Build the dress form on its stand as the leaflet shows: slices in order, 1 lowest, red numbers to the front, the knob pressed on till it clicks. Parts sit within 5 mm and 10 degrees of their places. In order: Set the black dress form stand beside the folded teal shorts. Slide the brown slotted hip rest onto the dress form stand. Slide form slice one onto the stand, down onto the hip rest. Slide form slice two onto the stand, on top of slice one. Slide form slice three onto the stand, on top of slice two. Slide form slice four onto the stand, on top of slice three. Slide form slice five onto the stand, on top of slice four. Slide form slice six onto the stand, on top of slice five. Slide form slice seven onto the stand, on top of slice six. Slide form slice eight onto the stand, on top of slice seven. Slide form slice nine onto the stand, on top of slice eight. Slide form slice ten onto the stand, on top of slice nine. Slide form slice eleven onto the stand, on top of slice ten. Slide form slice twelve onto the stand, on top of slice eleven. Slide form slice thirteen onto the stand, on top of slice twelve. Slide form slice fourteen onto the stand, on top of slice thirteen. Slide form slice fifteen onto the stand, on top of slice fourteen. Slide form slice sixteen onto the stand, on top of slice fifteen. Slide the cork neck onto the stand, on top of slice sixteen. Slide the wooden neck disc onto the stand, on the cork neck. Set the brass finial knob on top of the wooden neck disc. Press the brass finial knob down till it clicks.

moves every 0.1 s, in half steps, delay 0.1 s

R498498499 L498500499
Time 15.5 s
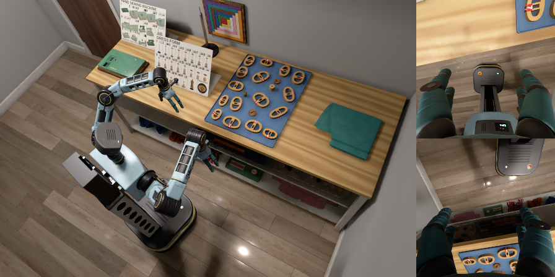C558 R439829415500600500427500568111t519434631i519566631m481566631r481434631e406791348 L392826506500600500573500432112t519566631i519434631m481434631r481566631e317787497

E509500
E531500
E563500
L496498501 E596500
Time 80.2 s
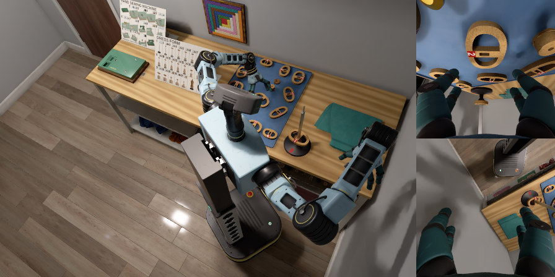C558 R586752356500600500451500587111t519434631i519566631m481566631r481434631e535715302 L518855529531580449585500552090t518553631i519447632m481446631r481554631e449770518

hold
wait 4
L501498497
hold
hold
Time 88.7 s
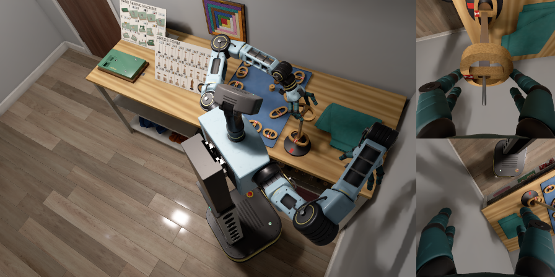C558 R586753356500600500451500587111t519434631i519566631m481566631r481434631e535715302 L561794449545579459569499573072t520546631i519457631m481446631r481554631e473745515

L496584501
L496594501
L496602501
L497604499
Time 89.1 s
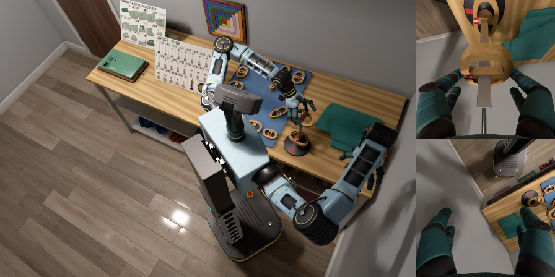C558 R587753356500600500451500587111t519434631i519566631m481566631r481434631e535715302 L561807449545579459569499573072t520546631i519457631m481446631r481554631e475748516

L497606499e526534500
L494606499t499498500i500504500e528534496
L494606499t498497500i500507501e528536496
L496606501t497496500i500510501e527540497
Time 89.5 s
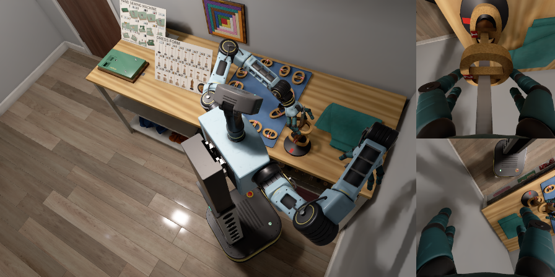C558 R586753356500600500451500587111t519434631i519566631m481566631r481434631e535715302 L561824449545579459569499573074t519546631i519456631m481446631r481554631e478754516

L496602501t497494500i500514500e529548493
L496598501t498492500i500517499e526548495
L497582499t500490500i500519499e522542493
L497560499e517530493
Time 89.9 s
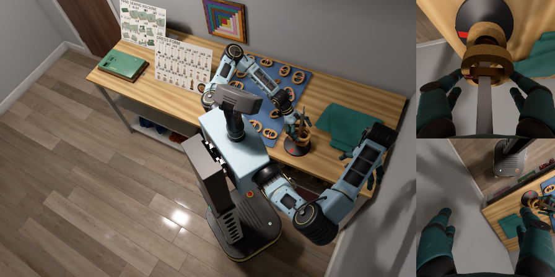C558 R586752356500600500451500587111t519434631i519566631m481566631r481434631e535715302 L561841449545579459569499573073t516547631i519457631m481446631r481554631e483761515

L497536499
hold
Lt504496500i500504499
Lt505494501i500506499
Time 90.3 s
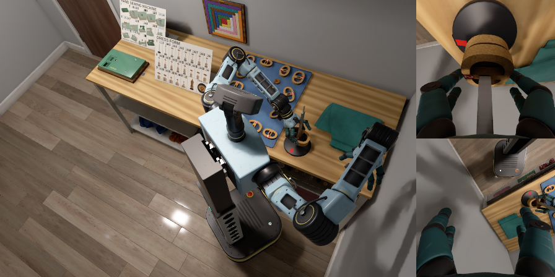C558 R587753356500600500451500587111t519434631i519566631m481566631r481434631e535715302 L561847449545579459569499573073t517547631i519458632m481446631r481554631e485765514

Lt506491500i500508498
Lt503489500i500511498
Lt500495500i500506500
Lt497501500i500500501
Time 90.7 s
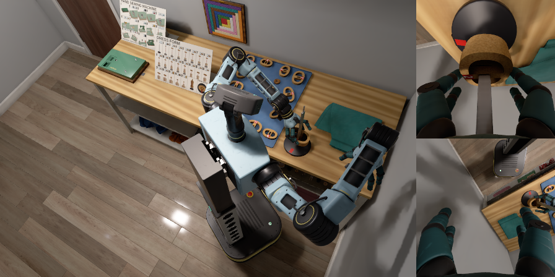C558 R587753356500600500451500587111t519434631i519566631m481566631r481434631e535715302 L561847449545579459569499573073t523545631i519456630m481446631r481554631e485765514

L494498502t498503500i500498501m500498500r500502500
L494496502t499504500i500497501m500497500r500503500
L488492510m500501500r500499500
L473486525t499504500i500496500m500503500r500497500
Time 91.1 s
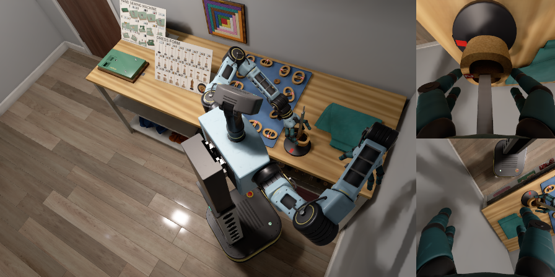C558 R586753356500600500451500587111t519434631i519566631m481566631r481434631e535715302 L560847449545579459569499573079t520549631i519453631m481445631r481555631e485765514

L451480546i500495500e423500524
L427472567
L407470580t499501500e352508526
L391472586500498500500t499500500
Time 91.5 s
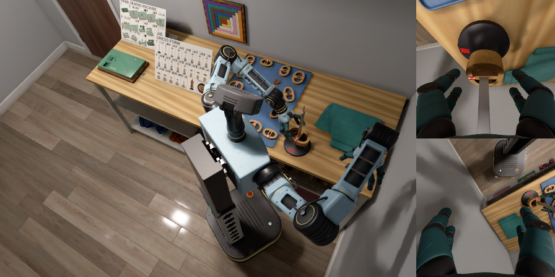C558 R587753356500600500451500587111t519434631i519566631m481566631r481434631e535715302 L553843457545579459568498573087t519552631i519449631m481448631r481552631e474764517

L380482579500494500500
L373494569500492500500
L368506561499488503500
L364516556499486503500
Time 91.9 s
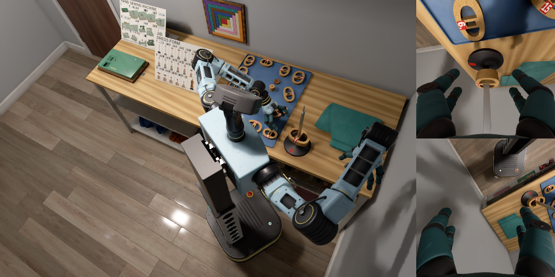C558 R586752356500600500451500587111t519434631i519566631m481566631r481434631e535715302 L534841470547579461566498575087t519552631i519448631m481448631r481552631e446766518

L362520552499486503500e335504419
L361522551501486502500e350496402
L361522551502486503500e364488391
L361524551501486504500e378482384
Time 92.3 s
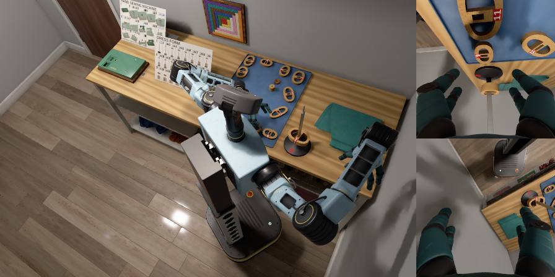C558 R586752356500600500451500587111t519434631i519566631m481566631r481434631e535715302 L512844479550579465559499580087t519552631i519448631m481448631r481552631e419768506

L361524551501484504500e395482377
L361524551499484503500
L365528550499486503500e439472396
L375534546501488502500e464462430
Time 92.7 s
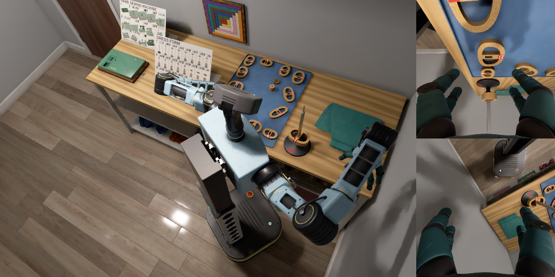C558 R586752356500600500451500587111t519434631i519566631m481566631r481434631e535715302 L490848487551580469552499585087t519552631i519448631m481448631r481552631e401765487

L398542541501490502500e485468467
L425544532
L455536522501496502500
L476522511
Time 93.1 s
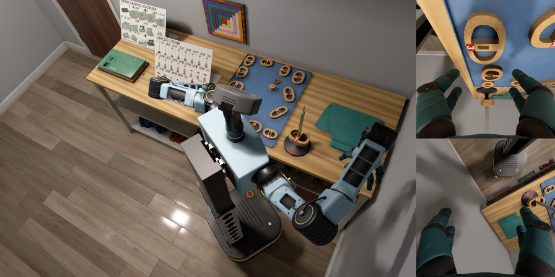C558 R586752356500600500451500587111t519434631i519566631m481566631r481434631e535715302 L475854493553580472548499588087t519552631i519448631m481448631r481552631e396761478

hold
L496504501
hold
hold
hold
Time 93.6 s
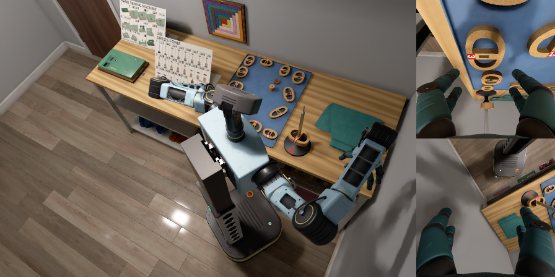C558 R586752356500600500451500587111t519434631i519566631m481566631r481434631e535715302 L473856494552581472547499588087t519552631i519448631m481448631r481552631e396761478

hold
hold
L502500499
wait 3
L502512499t500499500r500499500
L503524498t500493501i500510501m500510501r500489501
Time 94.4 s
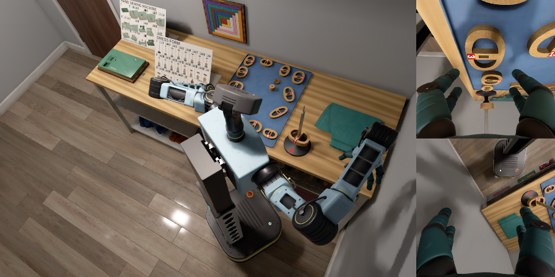C558 R586752356500600500451500587111t519434631i519566631m481566631r481434631e535715302 L473856494552581472547499588087t519552631i519448631m481448631r481552631e396761478

L503536498t500497500i500502500m500503500r500497500
L502540496499498503500t500491501i500514501m500514501r500486501
L501538497t500501499i500498499m500498499r500503499
L501534497
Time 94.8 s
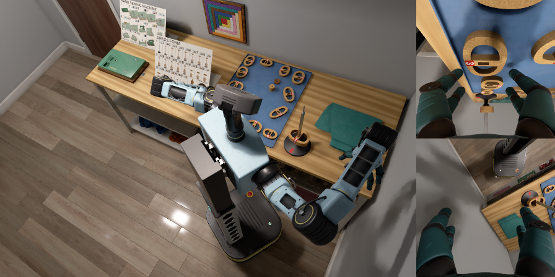C558 R586752356500600500451500587111t519434631i519566631m481566631r481434631e535715302 L474862494552581472547500588073t519545632i519456632m481456632r481544632e398763482

Lm500494499r500506499
L502512499t500502500
L502504503
L505502508
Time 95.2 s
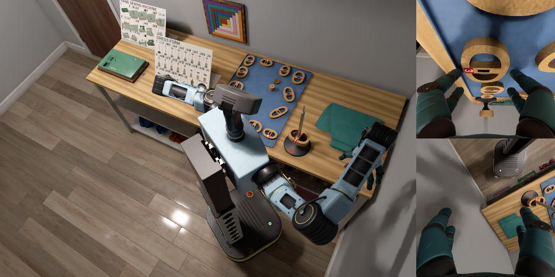C558 R586752356500600500451500587111t519434631i519566631m481566631r481434631e535715302 L474865494552581472547500588081t519549631i519452631m481452631r481548631e399765484

L506500513
L506500513
L503502508
L498506501
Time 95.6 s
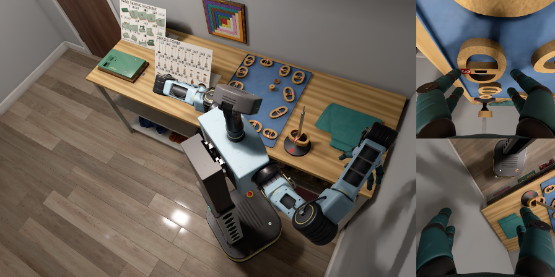C558 R586752356500600500451500587111t519434631i519566631m481566631r481434631e535715302 L475865496552581472547500588082t519549631i519451631m481451631r481549631e400765486

L494510499
L492512498
L493510497
hold
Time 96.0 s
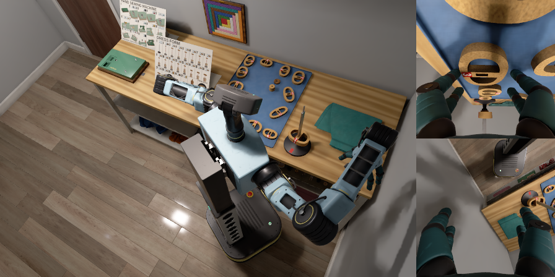C558 R586752356500600500451500587111t519434631i519566631m481566631r481434631e535715302 L474867496552581472547500588082t519549631i519451631m481451631r481549631e400766486

hold
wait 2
Lt500494500i500511500
hold
hold
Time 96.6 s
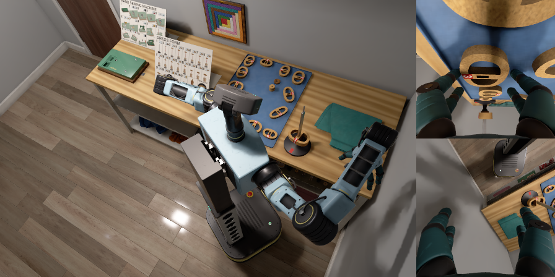C558 R586752356500600500451500587111t519434631i519566631m481566631r481434631e535715302 L474868496552581473547500588079t519548631i519453631m481451631r481549631e400766486

Lt500496500i500507500
Lt500494500i500510500
Lt500492500i500514500
Lt500490501i500517500
Lt500488501i500518499
Lt500486501i500520498
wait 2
L500474500e488492482
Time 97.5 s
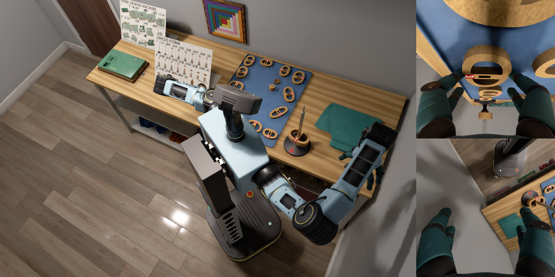C558 R586752356500600500451500587111t519434631i519566631m481566631r481434631e535715302 L474867496552581473547500588069t519544632i519459631m481451631r481549631e400766486

L502448499
L512414500500502500500
L526390500500506500500
L542374501500510500500e489458476
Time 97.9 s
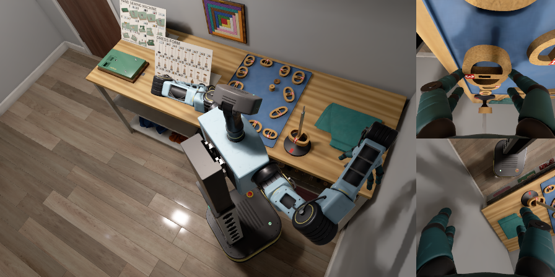C558 R586752356500600500451500587111t519434631i519566631m481566631r481434631e535715303 L475859496551581472547500588069t519544632i519459631m481451631r481549631e398763483

L556368502499512498500e496472486
L567368499499512498500e499484496
L575372494499512498500e509490513
L585378487499512498500e514502529
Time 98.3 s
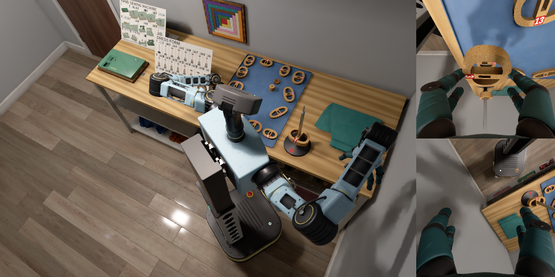C558 R586752356500600500451500587111t519434631i519566631m481566631r481434631e535715303 L484838496550581470552500585069t519544632i519459631m481451631r481549631e397758480

L593386482499512498500
L603394475499512498500
L610402471499512498500
L616406465499512498500
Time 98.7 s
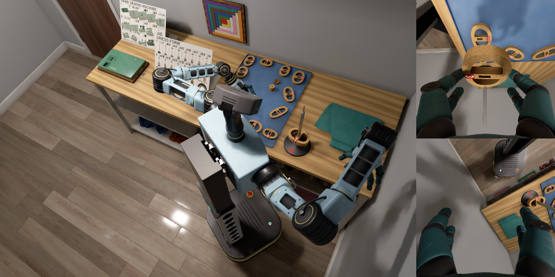C558 R586752356500600500451500587111t519434631i519566631m481566631r481434631e535715303 L498820494547581466558500582069t519544632i519459631m481451631r481549631e401758487

L617408459499512498500
L615408453499510498500
L611408446501508497500
L605408438499508496500
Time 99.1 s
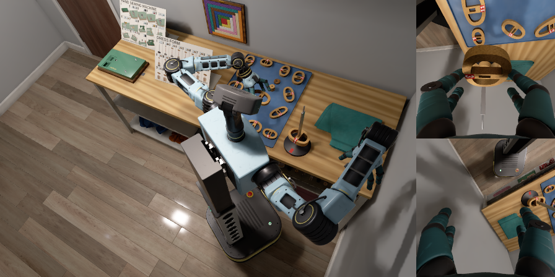C558 R586752356500600500451500587111t519434631i519566631m481566631r481434631e535715302 L517806488544582463563501578069t519544632i519459631m481451631r481549631e414760502

L598408431
L593408422498506497500
L588408419
L585408415499504498500e645486534
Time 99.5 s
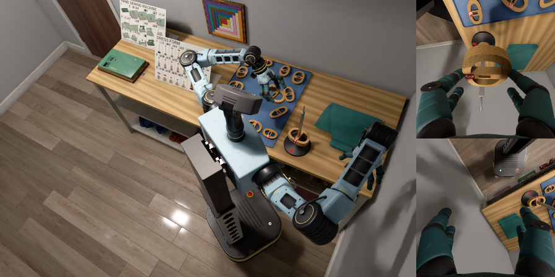C558 R586752356500600500451500587111t519434631i519566631m481566631r481434631e535715302 L533791477544581462566500575069t519544632i519459631m481451631r481549631e433762514

L584408414e644472523
L583408412
L582410413501502497500
L580422414501504497500
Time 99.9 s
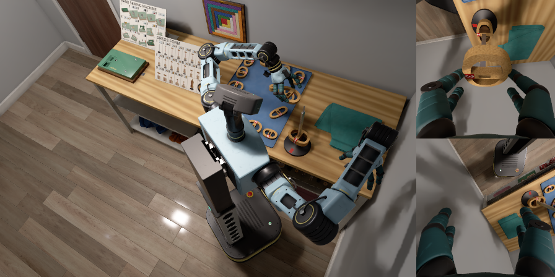C558 R586752356500600500451500587111t519434631i519566631m481566631r481434631e535715302 L547777464543581461567500575069t519544632i519459631m481451631r481549631e457759519

L574438420
L559470437
L541500456499502498500
L521514477
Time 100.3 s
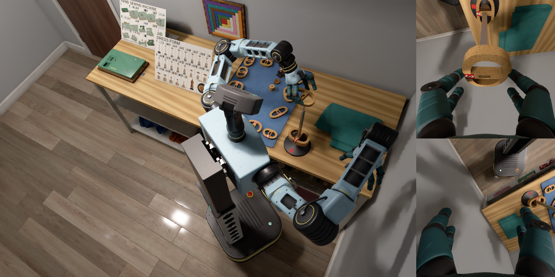C558 R587753356500600500451500587111t519434631i519566631m481566631r481434631e535715302 L559768452543581461568500573069t519544632i519459631m481451631r481549631e477753516

L508512490
hold
hold
L497500499
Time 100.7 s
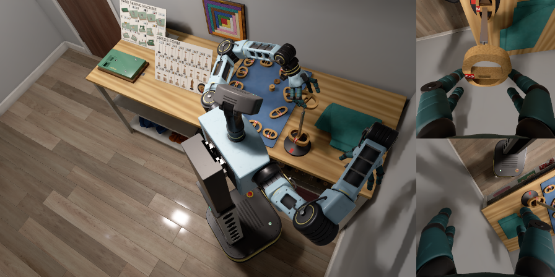C558 R586752356500600500451500587111t519434631i519566631m481566631r481434631e535715302 L561770450543581460568500573069t519544632i519459631m481451631r481549631e481753515

hold
hold
hold
L496498501
hold
L496498501
L496500501
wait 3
L496514498500498500500
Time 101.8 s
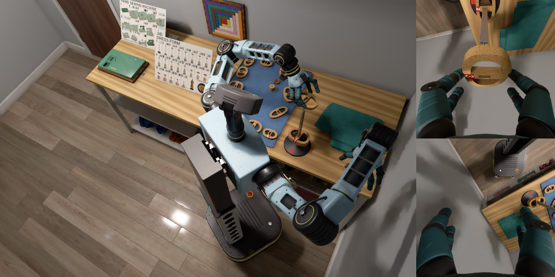C558 R586753356500600500451500587111t519434631i519566631m481566631r481434631e535715302 L561770450543581460568500573069t519544632i519459631m481451631r481549631e480753515

L495532496499496498500
L495548496499494498500
L495558496
L496566498
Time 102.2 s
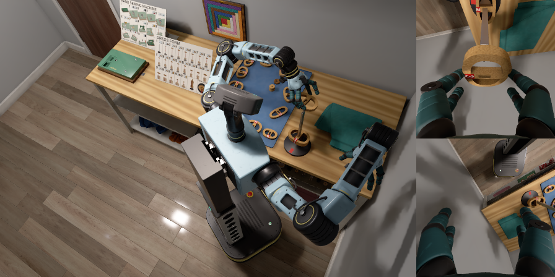C558 R587753356500600500451500587111t519434631i519566631m481566631r481434631e535715302 L561774450544581460567500574069t519544632i519459631m481451631r481549631e479755516

L496568498
L497564499
L496558501
L496548501
